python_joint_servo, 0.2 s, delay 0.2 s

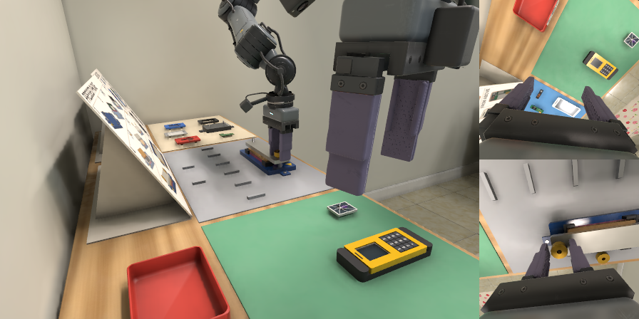R joints 35 26 -84 90 -65 -48 -31, 296 -93 50, 0 -1 -100, -16 -99 1, 39. L joints 21 1 13 83 -5 -101 93, 549 327 216, 5 -3 -100, -98 -18 -4, 94. Torso joints 636. Base. Camera 776 464 311, -50 -79 -35, -83 55 -5
right.servo_j([0.613, 0.457, -1.459, 1.574, -1.129, -0.832, -0.538])
right.gripper.move(0.039)
left.servo_j([0.362, 0.021, 0.223, 1.451, -0.088, -1.771, 1.616])
left.gripper.move(0.094)
torso.move(0.636)
base.move(0.000, 0.000, 0.000)

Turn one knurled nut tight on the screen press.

right.servo_j([0.630, 0.456, -1.483, 1.575, -1.121, -0.820, -0.621])
right.gripper.move(0.000)
left.servo_j([0.362, 0.021, 0.224, 1.451, -0.088, -1.771, 1.615])
